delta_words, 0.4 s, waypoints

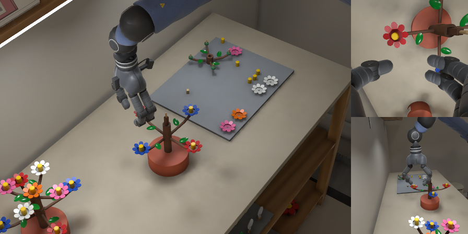R -156 1197 1211, 3 100 -3, 60 -4 -80, 57, tips 0 -40 166, 15 39 167, -15 39 167. Base. Camera 1390, -2 71 70, 100 3 0

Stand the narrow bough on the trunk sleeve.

R right 0 open 86t500452512i500546512m500546512 B500500500
